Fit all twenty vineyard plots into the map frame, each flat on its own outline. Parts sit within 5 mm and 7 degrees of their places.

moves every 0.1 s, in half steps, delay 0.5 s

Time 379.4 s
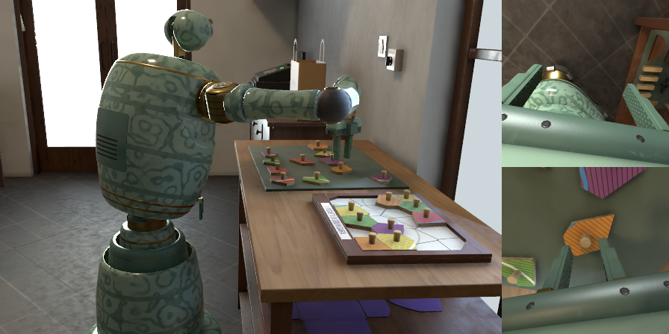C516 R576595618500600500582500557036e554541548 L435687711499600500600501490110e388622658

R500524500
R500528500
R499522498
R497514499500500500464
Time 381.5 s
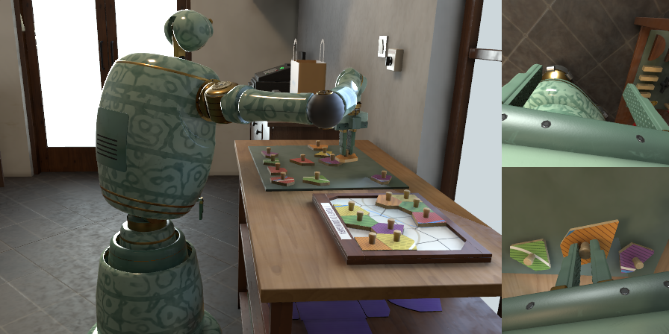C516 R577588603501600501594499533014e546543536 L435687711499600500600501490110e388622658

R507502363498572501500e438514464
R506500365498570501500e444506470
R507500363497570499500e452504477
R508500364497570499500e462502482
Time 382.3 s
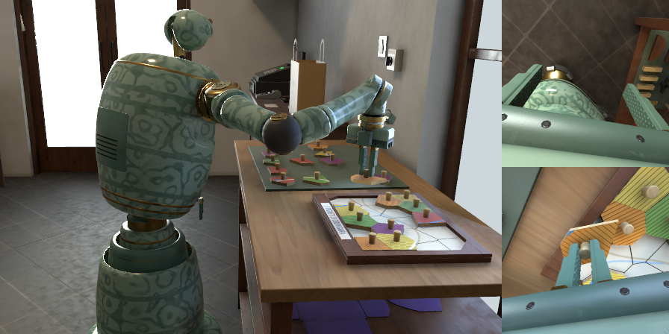C516 R580588547500600501578501437014e519553514 L435687711499600500600501490110e388622658

R503510457497522499500e500504500
R502508478
R501508493
R500506500
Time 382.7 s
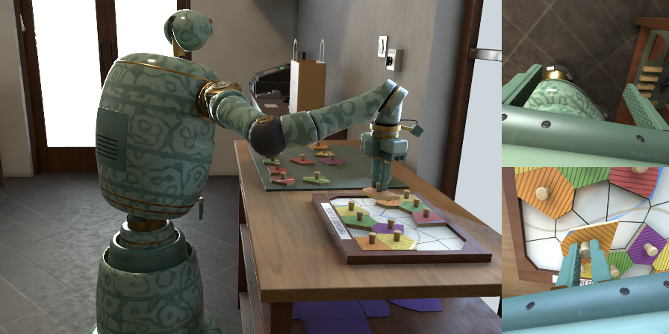C516 R582588521501600501540501408014e512554511 L435687711499600500600501490110e388622658

R500504500
hold
hold
hold
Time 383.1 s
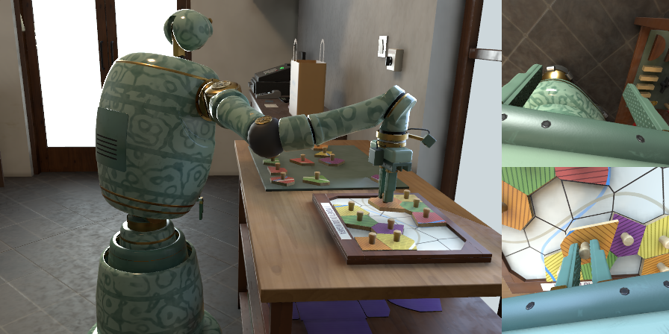C516 R582591510501600500523500403014e512554511 L435687711499600500600501490110e388622658

R500508500500502500500
R502518499
R502524499
R500522500
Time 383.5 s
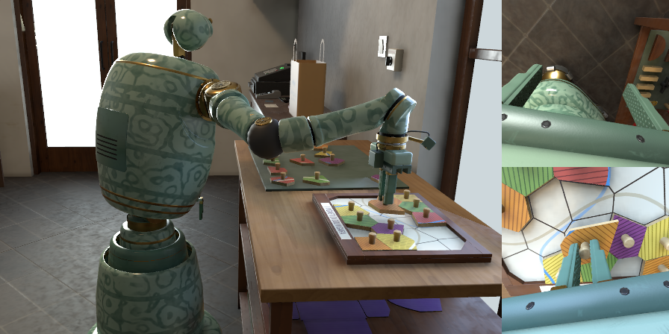C516 R583592511501600500523500403014e512555511 L435687711499600500600501490110e388622658

R498518501
R500514500
R499512498e501514502
R496510498
R496508498
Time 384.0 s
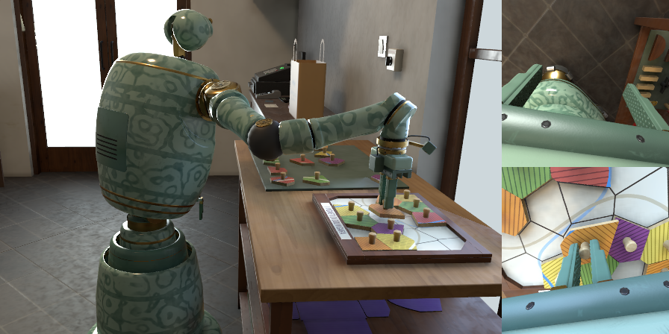C516 R583595510500600500522500402014e512556511 L435687711499600500600501490110e388622658

R497504499
hold
hold
R500500500500500500522
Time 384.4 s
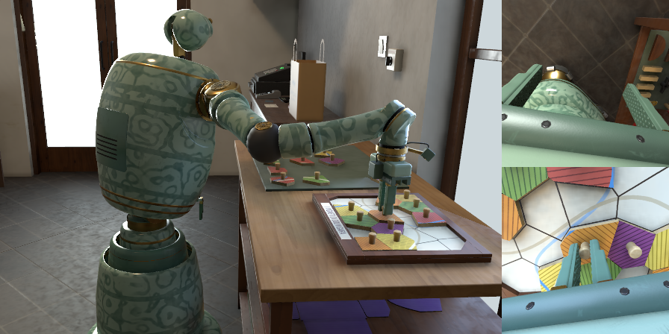C516 R583599510501600500522500402014e511558511 L435687711499600500600501490110e388622658

hold
hold
hold
R500496500
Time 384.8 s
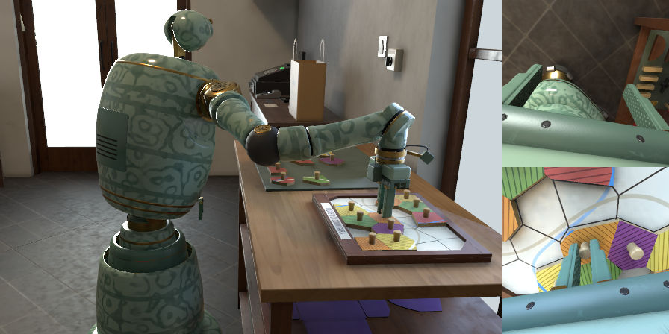C516 R582600510501600500522500402014e511559511 L435687711499600500600501490110e388622658

R500488500
R498478501
R498466508500498500500
R498458522500496500500
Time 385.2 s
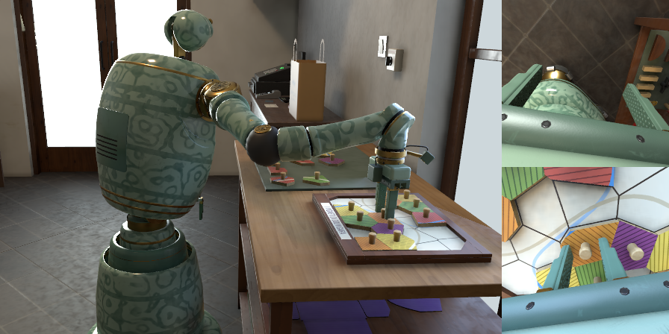C516 R583600510501600500522500402036e511559511 L435687711499600500600501490110e388622658

R496462546500490500500e502484499
R495472572500486500500e504486500
R494484598500482500500e508490502
R490494616500478500500e517490506
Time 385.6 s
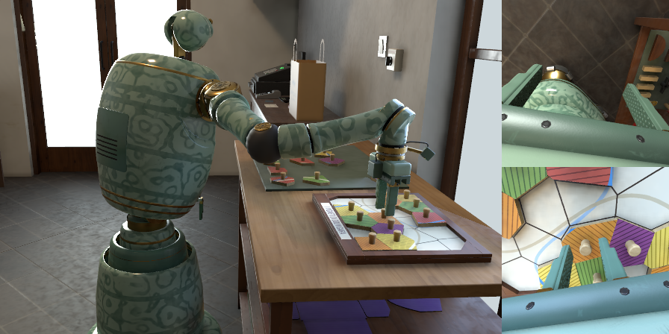C516 R582597510501600500522500402036e511558511 L435687711499600500600501490110e388622658

R490500628501476502500e527490510
R492498631503476501500e536486514
R489498630502476499500e547484522
R488500633500476500500e555486528
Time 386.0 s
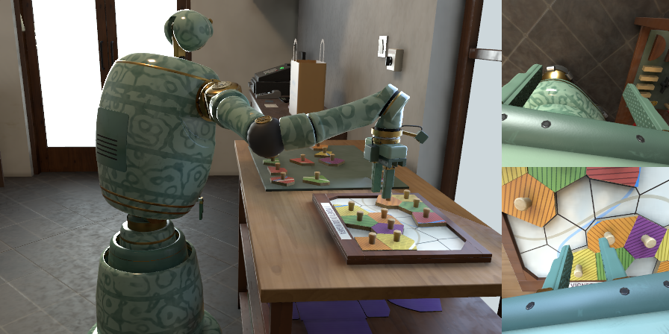C516 R582590522501600500529499404036e511554510 L435687711499600500600501490110e388622658

R491500634501476502500e565486537
R490500632503476501500
R489500630503476501500
R489500630502476499500
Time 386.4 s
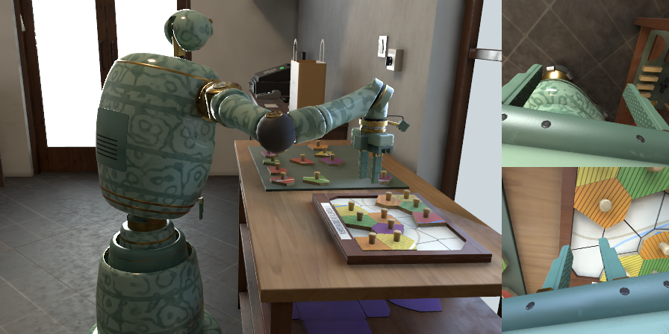C516 R580590548501600500545499411036e516552512 L435687711499600500600501490110e388622658

R491498634502474499500
R490498632503474501500
R490498632501476502500
R490500632500476500500
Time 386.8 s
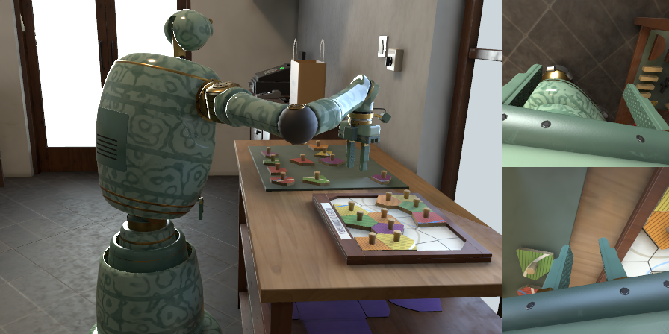C516 R577590576501600500560499420036e529548520 L435687711499600500600501490110e388622658

R490500632502476499500
R490500632502476499500e548484608
R490504632502476499500e539486613
R490508632502476499500e530492617
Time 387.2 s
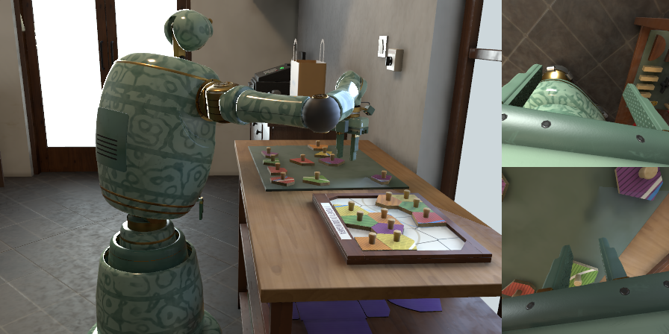C516 R575590603500600500574500432036e545544534 L435687711499600500600501490110e388622658

R490512632502476499500
R492512627502476499500
R492514611502478499500
R493512594502482499500
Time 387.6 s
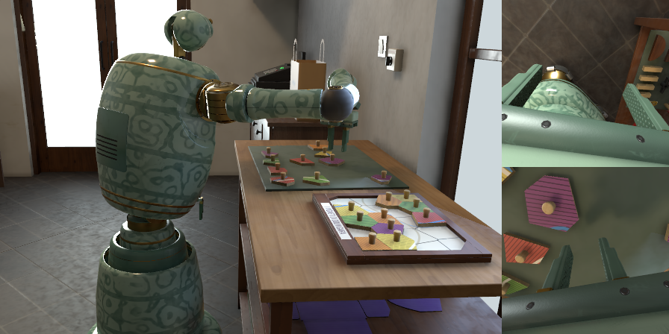C516 R573590630500600499584499446036e557541556 L435687711499600500600501490110e388623658

R496510566502488499500
R498506540503492498500
R499502519
hold
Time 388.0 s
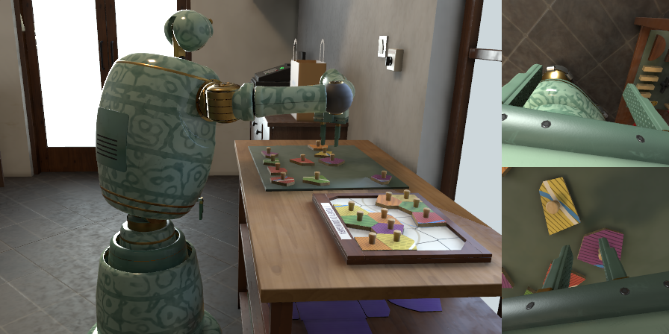C516 R571593657500600499592500461036e562541582 L435687711499600500600501490110e388623658

hold
R500500500500500500500
hold
hold
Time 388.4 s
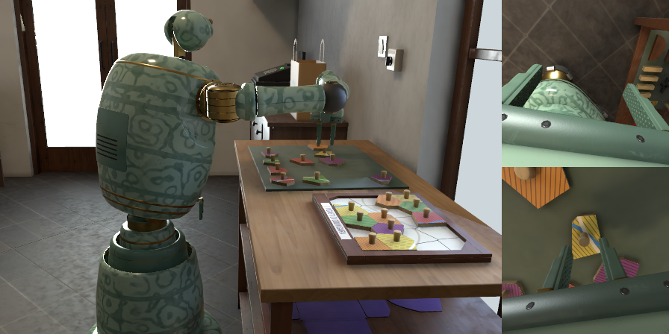C516 R570595669500600500595500469036e561542596 L435687711499600500600501490110e388623658

R499506498
R499516498
R500524500
R500526500
R499522498
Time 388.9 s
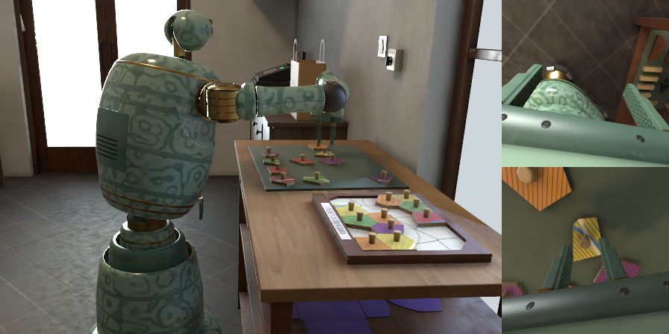C516 R570595670500600500595500469036e561543597 L435687711499600500600501490110e388623658

R497514499500500500464
R500506500
hold
hold
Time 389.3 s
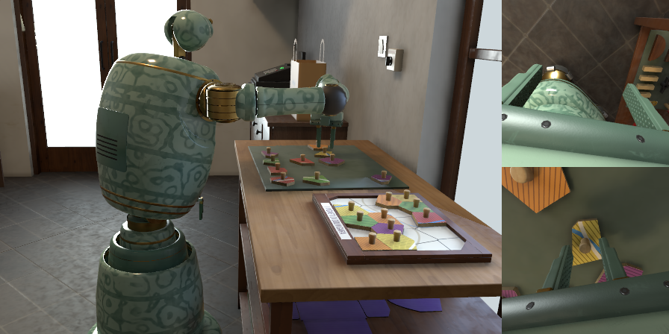C516 R570599670501600500595500469036e561544597 L435687711499600500600501490110e388623658

R499498498
R499486498
R499472498
R501452490500504500500
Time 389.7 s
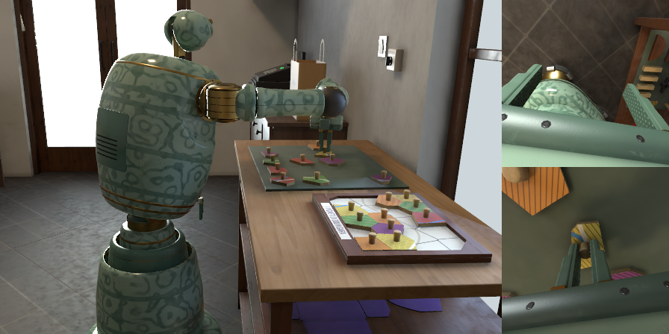C516 R570601670500600500595500469014e561546597 L435687711499600500600501490110e388622658

R503442477500512500500
R507448452500524500500
R510462428500534500500
R514478400501546502500
R518490379499556503500
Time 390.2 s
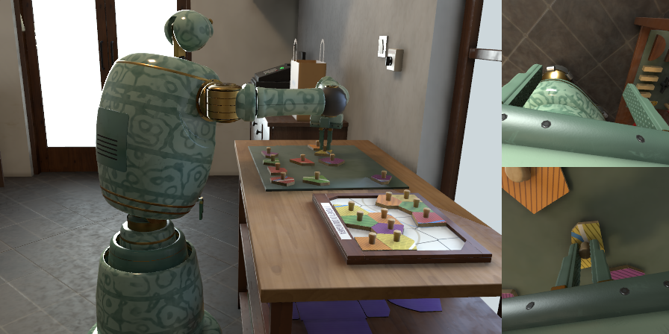C516 R570599669501600500595500469014e561545597 L435687711499600500600501490110e388623658

R520498369498560501500
R519500367498562501500
R519500367498562501500
R520500365498564501500
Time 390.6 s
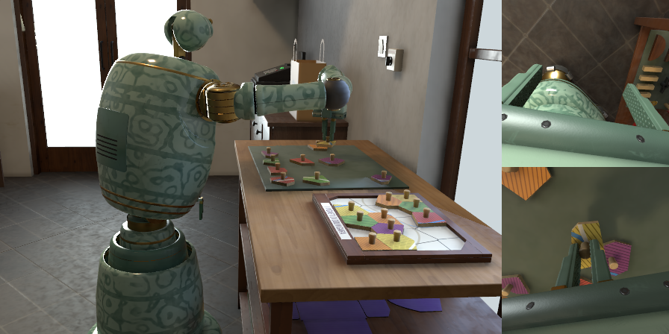C516 R571589660501600501589499454014e561539588 L435688711499600500600501490110e388623658

R520500366498564501500
R520500366498562501500
R520500366500562500500
R520500365500564500500
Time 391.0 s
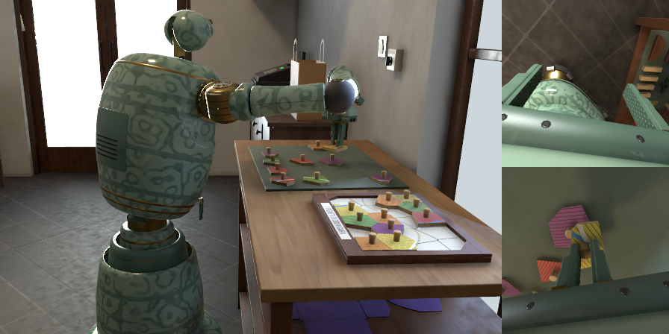C516 R575588634501600501563500422014e559538563 L435687711499600500600501490110e388623658

R520500365498564501500
R521500364497562499500
R521500364497562499500e445524448
R521500364498564501500e450524457
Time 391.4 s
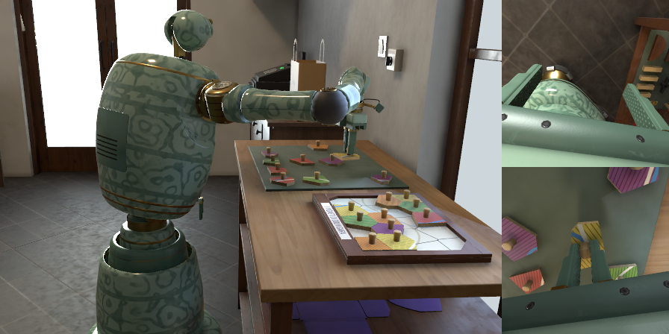C516 R580588607500600501522501402014e549542541 L435687711499600500600501490110e388623658

R520500366500564500500e453518467
R520498365499564498500e459512473
R520498365497564499500e468508479
R521500364497564499500e476506486
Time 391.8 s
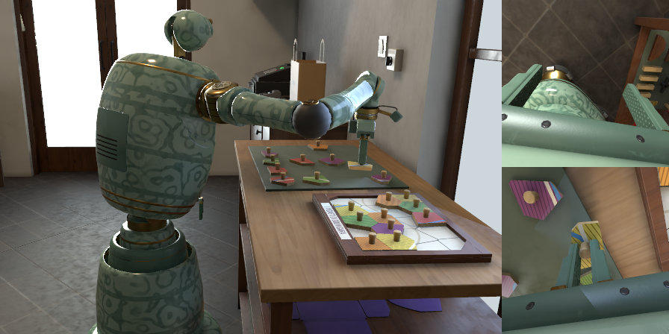C516 R584588579500600501477501403014e536547525 L435687711499600500600501490110e388623658

R520502366497562499500e486504492
R519502367497560499500
R517504384497554499500
R514508403499546498500
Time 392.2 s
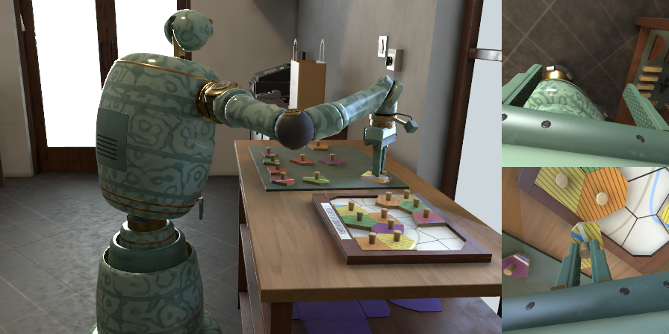C516 R589588551500600501437501423014e526551518 L435687711499600500600501490110e388622658

R510510432499532498500
R507510459497520499500
R504508479
R502508492
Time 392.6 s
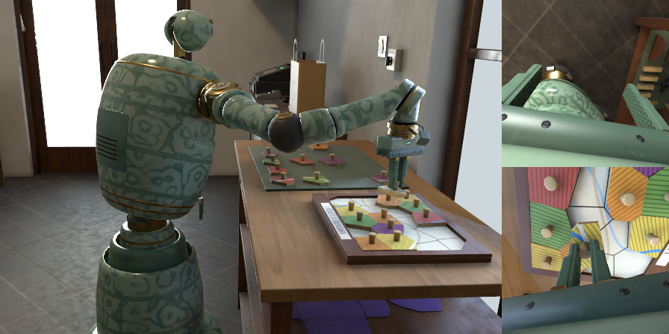C516 R593588524500600501409500457014e523552516 L435687711499600500600501490110e388623658

R499506498
hold
R500500500
R500500500
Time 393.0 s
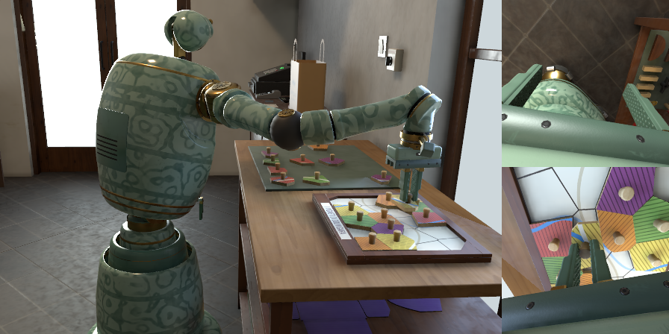C516 R596590509501600501402501481014e525551517 L435687711499600500600501490110e388623658

hold
hold
R498508501e500510500
R498518504
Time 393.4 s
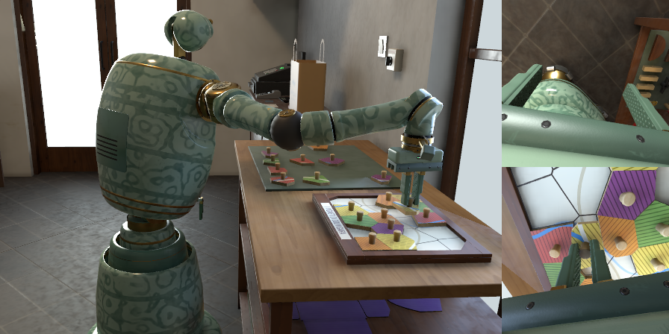C516 R596592508501600500402501482014e525551517 L435687711499600500600501490110e388623658

R499524503
R499522503
R498518501
R500512500
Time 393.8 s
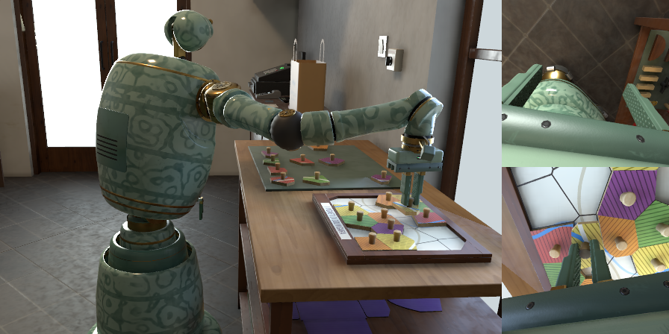C516 R596592508501600500402501482014e525551517 L435687711499600500600501490110e388623658

R501510497
R502510496
R501508497
R499504498
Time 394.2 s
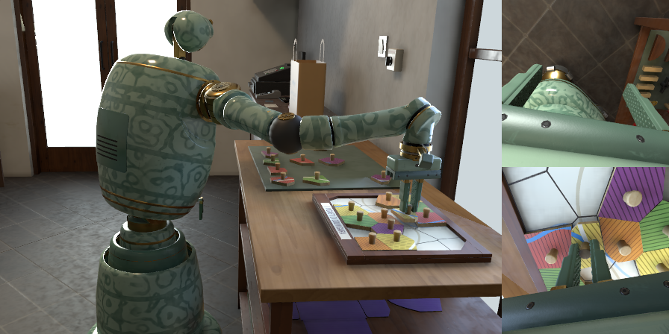C516 R596597509501600500402500482014e524553517 L435687711499600500600501490110e388623658

R499502498
hold
hold
R500500500500502500522
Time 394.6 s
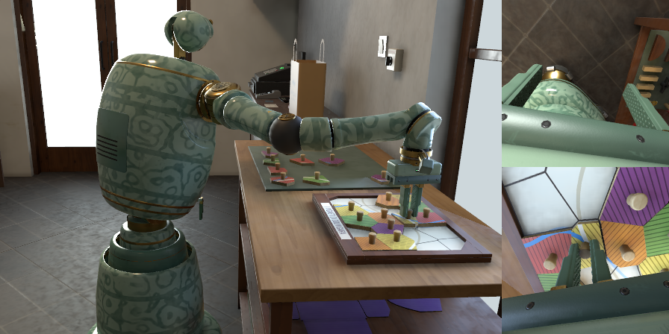C516 R596599508501600500402501482014e524554517 L435687711499600500600501490110e388623658

hold
hold
hold
R500492500
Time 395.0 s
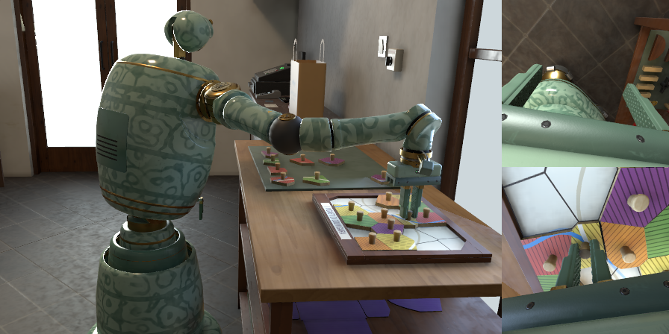C516 R596600508501600500402501482014e524554517 L435687711499600500600501490110e388623658

R499484498
R498472504500498500500
R497460515500496500500
R495458535500494500500e499496498
R490466559500490500500e494500497
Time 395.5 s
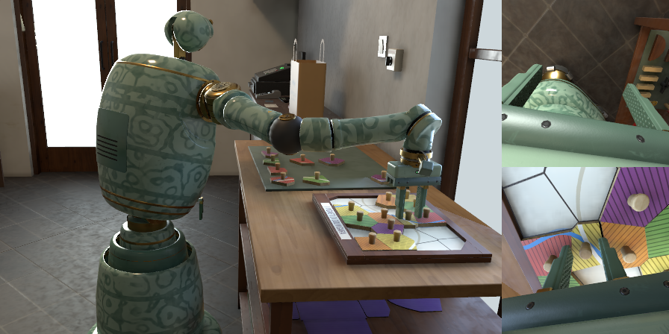C516 R596600508501600500401500483036e524554517 L435687711499600500600501490110e388623658

R486478584500486500500e493498495
R483490608500482500500e495494496
R483496625500480500500e503494501
R479500629501480502500e514492508
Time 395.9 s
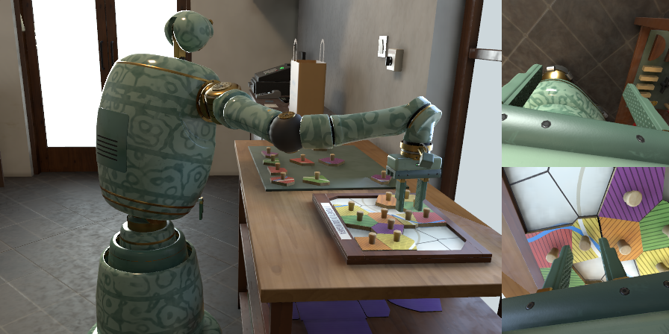C516 R596595509501600500402501482036e524552517 L435687711499600500600501490110e388623658

R479502632501478502500e524490514
R480500634503478501500e531488519
R479498632503478501500e537486525
R479500632503478501500e547486533
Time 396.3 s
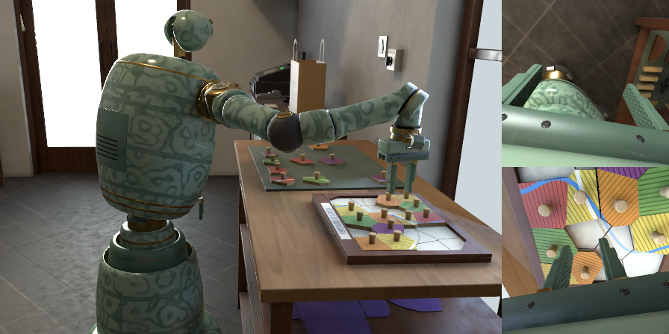C516 R593590526501600499404501472036e523552516 L435687711499600500600501490110e388622658

R480502634501478502500
R481500633501478502500
R480500631503478501500
R480500634502478499500
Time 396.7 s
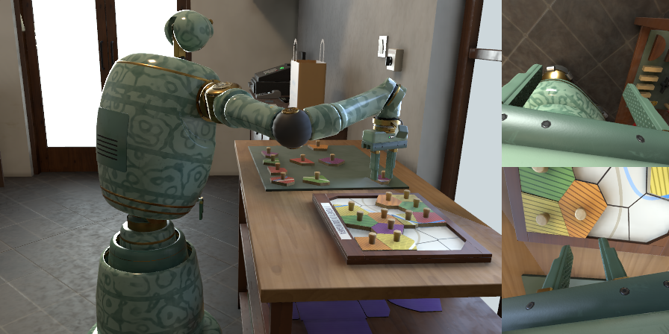C516 R589590553501600499409501458036e527550518 L435687711499600500600501490110e388623658

R480500634502478499500
R480498634503478501500
R480498634503478501500e555478593
R479500632500478500500
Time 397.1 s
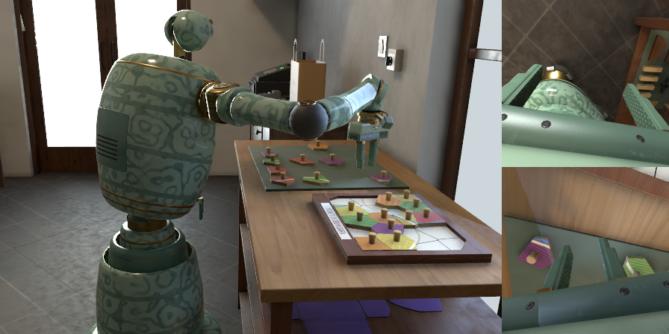C516 R585590580501600499417500444036e537546526 L435687711499600500600501490110e388623658

R480498631500478500500
R479500632503478501500
R480500634503478501500
R481500633502478499500
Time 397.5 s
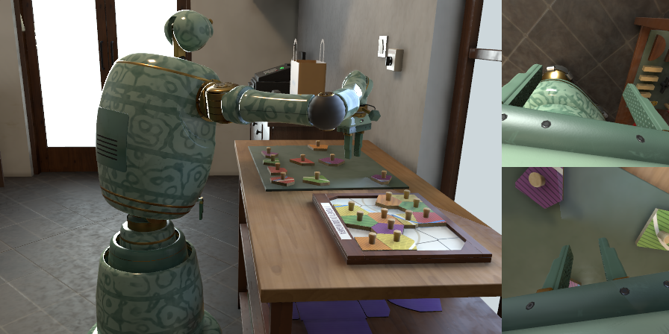C516 R581590608501600500427501432036e550543542 L435687711499600500600501490110e388623658

R480502631502478499500
R479506632502478499500
R480510631502478499500
R481514633502478499500
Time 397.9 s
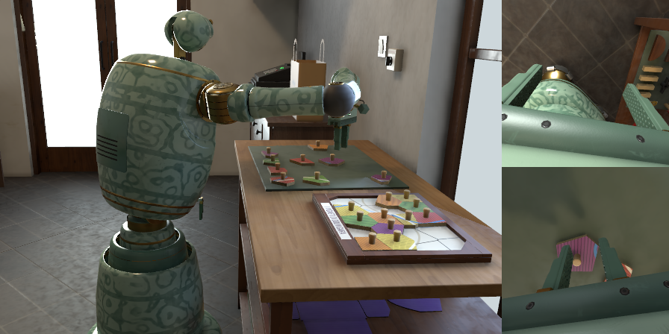C516 R576590635500600500439500421036e559539565 L435687711499600500600501490110e388623658

R482514621502480499500
R483514604502484499500
R488512580502488499500
R493510552502492499500
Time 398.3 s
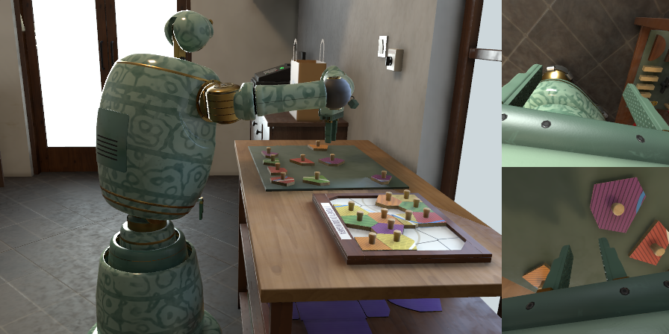C516 R572590663500600500452500412036e561538591 L435687711499600500600501490110e388623658

R498504529502494499500
hold
R501500502502500499500
hold
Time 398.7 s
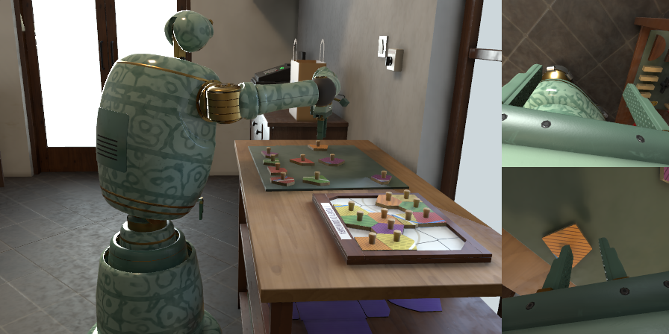C516 R568593688500600499465500406036e554541617 L435687711499600500600501490110e388623658

hold
R499506498
R499516498
R499524498
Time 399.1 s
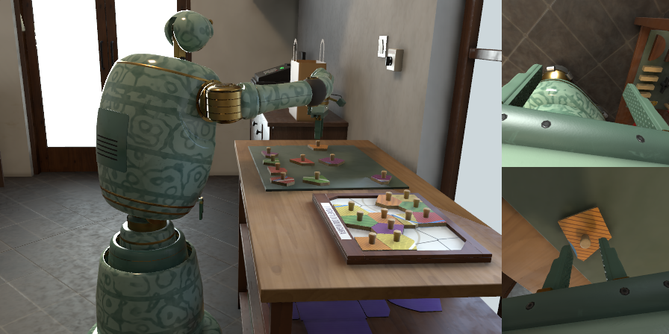C516 R567595695500600500469500405036e550542625 L435687711499600500600501490110e388623658

R500526500
R500522500
R500514500502500499464
R499506498
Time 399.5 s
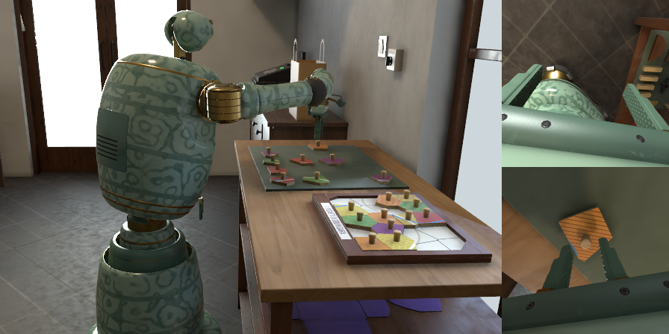C516 R567595695501600500469501405036e550542624 L435687711499600500600501490110e388623658

hold
hold
R500496500
R500486500
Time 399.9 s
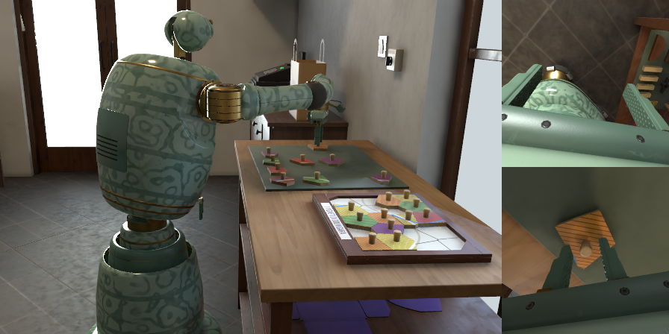C516 R567601695501600500469500405036e550545624 L435687711499600500600501490110e388623658

R499470498
R501452490
R505442476
R510446453498496501500
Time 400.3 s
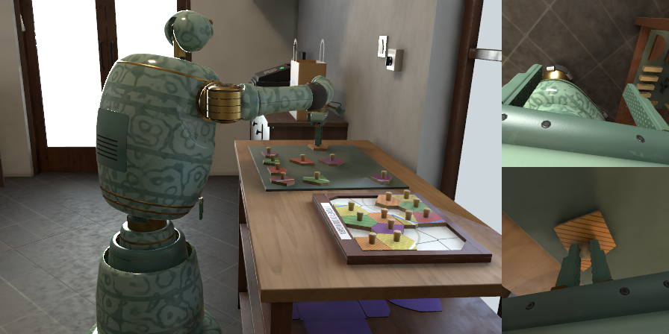C516 R567601695501600501469501405014e551546624 L435687711499600500600501490110e388623658

R517460428498496501500
R525478403500494500500
R529492382500494500500
R531500372499494503500
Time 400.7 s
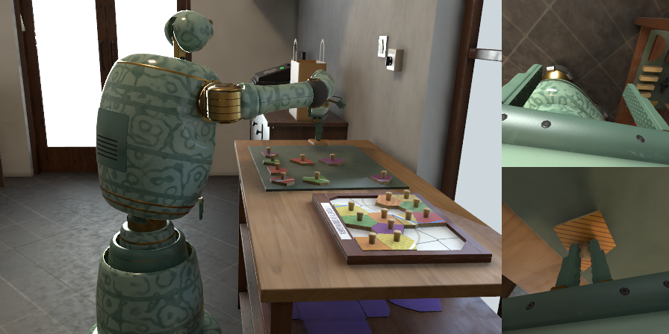C516 R567594694501600501469502405014e551543623 L435687711499600500600501490110e388623658

R531500369497492502500
R533500368498492501500
R531500369498494501500
R532500367498494501500
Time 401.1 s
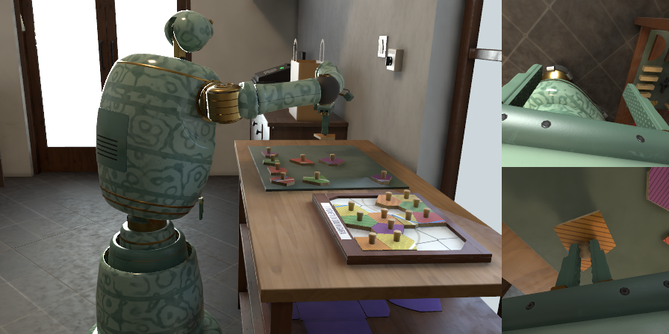C516 R572587678502600501472502404014e557538609 L435688711499600500600501490110e388623658

R531500369498492501500
R531500369498492501500
R531500369498492501500
R531500369498494501500
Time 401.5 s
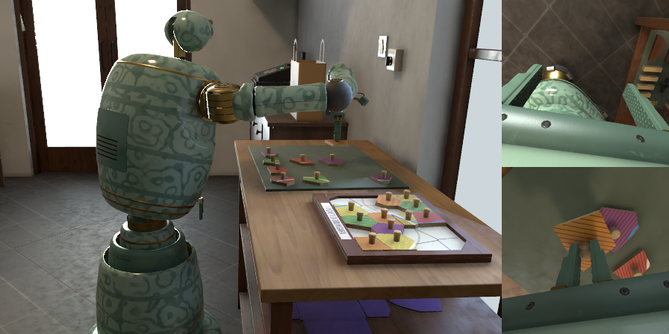C516 R578587651501600501477502403014e562539583 L435688711499600500600501490110e388623658

R532500367497494499500
R532500367497492499500
R531498369497492499500
R532498371498494501500
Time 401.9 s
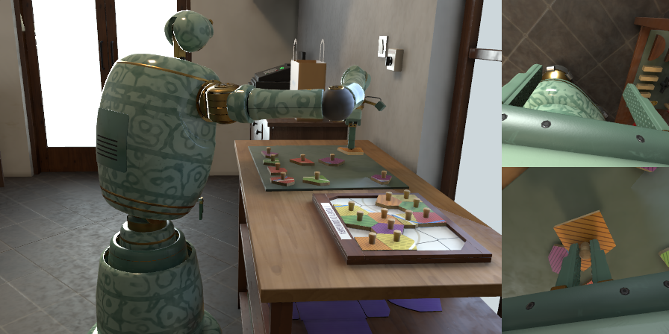C516 R585587624501600501482501402014e558542559 L435687711499600500600501490110e388623658

R531500372498494501500
R531500372500494500500
R530500375499492498500
R526498388
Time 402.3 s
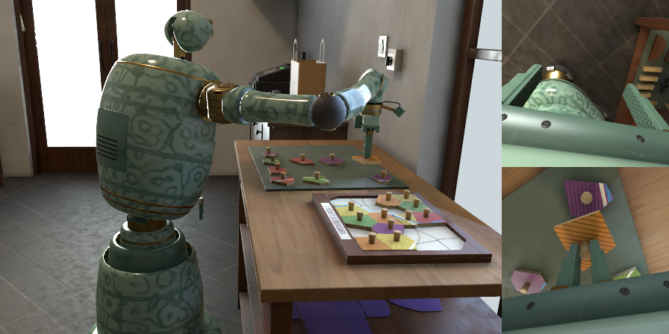C516 R592588597501600500488501401014e550544541 L435687711499600500600501490110e388623658

R522498409497496499500
R516500436
R509500460500498500500
R504498484500498500500
